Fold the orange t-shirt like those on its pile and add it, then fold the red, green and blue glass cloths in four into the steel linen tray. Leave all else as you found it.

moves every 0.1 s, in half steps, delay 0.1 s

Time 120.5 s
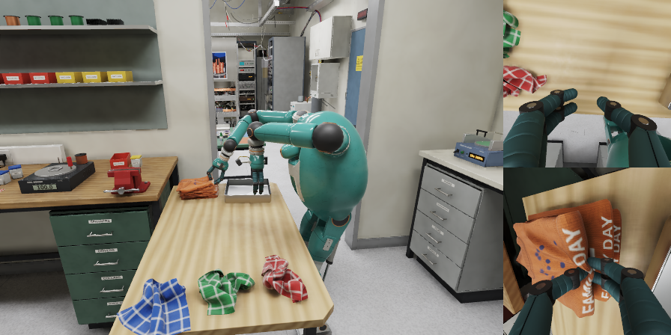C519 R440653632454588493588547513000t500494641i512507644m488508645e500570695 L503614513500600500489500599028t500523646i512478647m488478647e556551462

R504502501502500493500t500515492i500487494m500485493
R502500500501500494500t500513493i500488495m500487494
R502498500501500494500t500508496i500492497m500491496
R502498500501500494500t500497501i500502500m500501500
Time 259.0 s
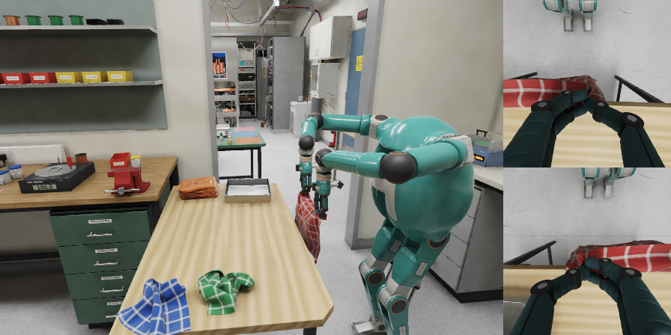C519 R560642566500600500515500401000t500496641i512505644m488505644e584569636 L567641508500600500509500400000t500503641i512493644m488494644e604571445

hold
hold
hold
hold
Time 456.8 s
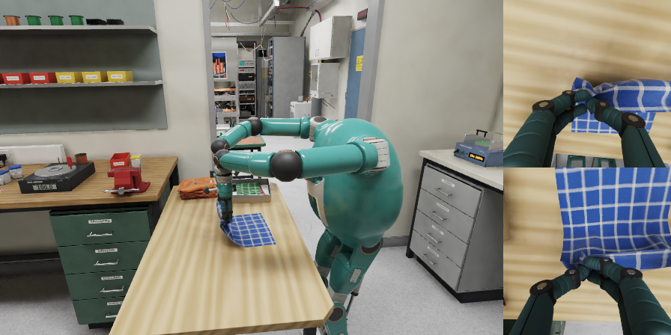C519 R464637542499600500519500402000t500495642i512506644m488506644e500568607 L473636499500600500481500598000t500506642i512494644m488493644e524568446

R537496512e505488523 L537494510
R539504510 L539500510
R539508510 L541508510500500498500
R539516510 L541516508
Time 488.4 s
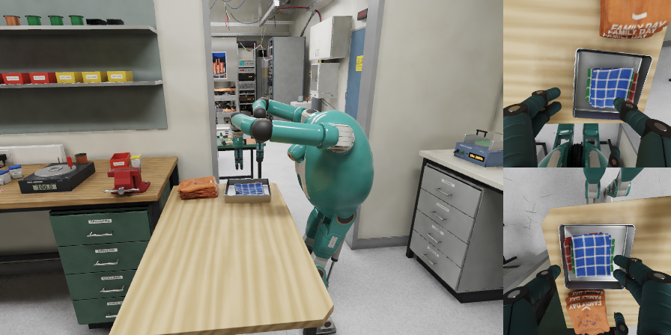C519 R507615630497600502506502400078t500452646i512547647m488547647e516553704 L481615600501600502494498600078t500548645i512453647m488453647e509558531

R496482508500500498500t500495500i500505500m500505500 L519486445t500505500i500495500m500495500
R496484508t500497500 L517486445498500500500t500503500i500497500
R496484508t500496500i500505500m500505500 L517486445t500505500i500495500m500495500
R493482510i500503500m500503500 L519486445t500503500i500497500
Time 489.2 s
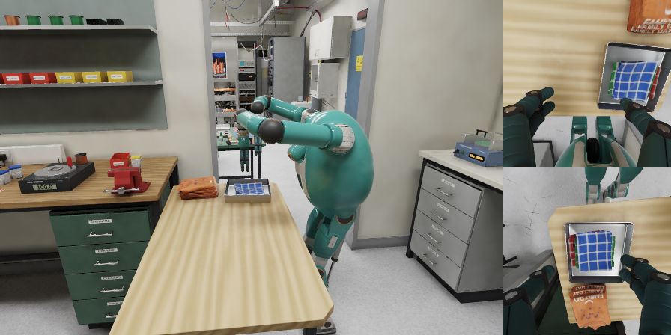C519 R505608634498600500506501400098t500442646i512557647m488557647e519550707 L489609577501600501494499600097t500558646i512443647m488443647e517555508

R496486508t500495500i500505500m500505500 L517488453500500502500t500505500i500495500m500495500
R496486508 L515488455t500503500i500497500m500497500
R496486508t500495500i500505500m500505500 L515488457498500500500t500505500i500495500m500495500
R496488506 L512490461t500503500i500497500m500497500
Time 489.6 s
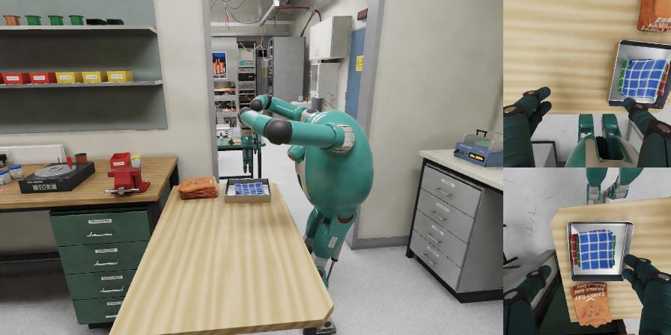C519 R504605636499600500506500400108t500437646i512562647m488562647e521549708 L492606566500600501495499600107t500563646i512438647m488438647e523553498

R498490506t500495500i500505500m500505500 L512492465t500505500i500495500m500495500
R498490506 L510492469t500503500m500497500
R498492504498500498500t500496500i500504500m500504500 L510492473t500505500i500495500m500495500
R498494504t500497500 L507494478
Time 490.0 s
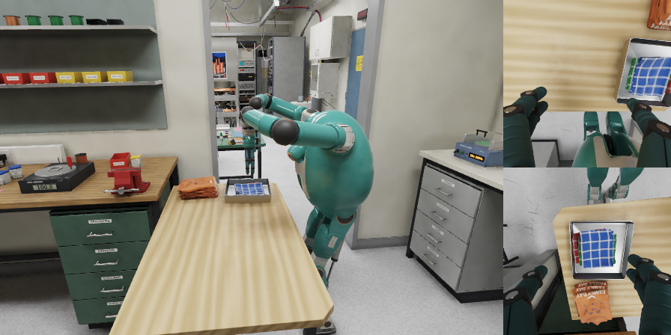C519 R503602637499600501506501400119t500431646i512568647m488568647e522548709 L495605559500600500495500600118t500568646i512433647m488433647e528552492

R498496502 L505498488
hold
L500500500
hold
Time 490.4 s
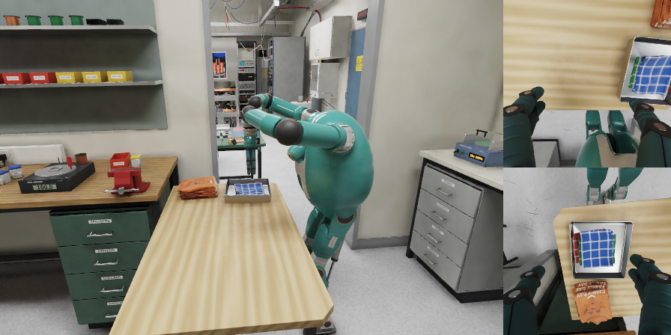C519 R503601637500600500506500400125t500428646i512570647m488570647e522548710 L496604556500600500495500600125t500572645i512429647m488429647e530552490

hold
hold
hold
hold
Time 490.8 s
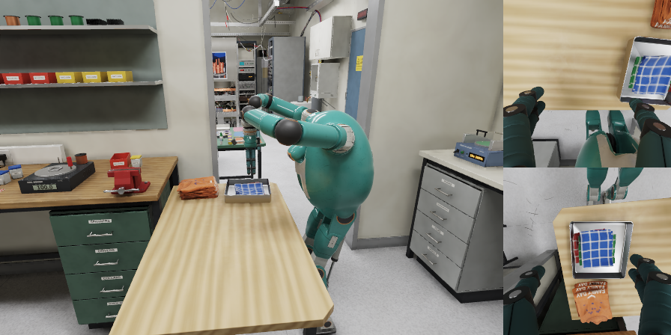C519 R503601637500600500506500400125t500428646i512570647m488570647e522548710 L496604556501600500495500600125t500572646i512429647m488429647e530552490

hold
hold
hold
hold
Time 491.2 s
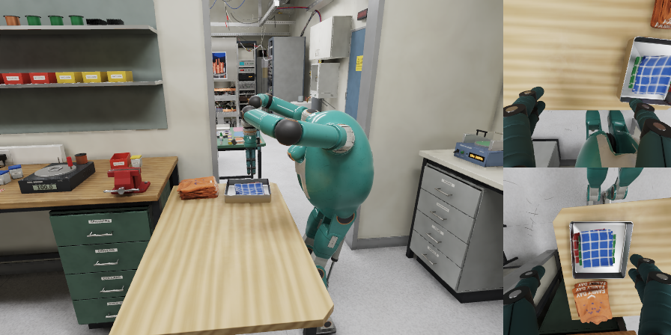C519 R503601637500600500506500400125t500428646i512570647m488570647e522548710 L496604556501600500495500600125t500572646i512429647m488429647e530552490

done
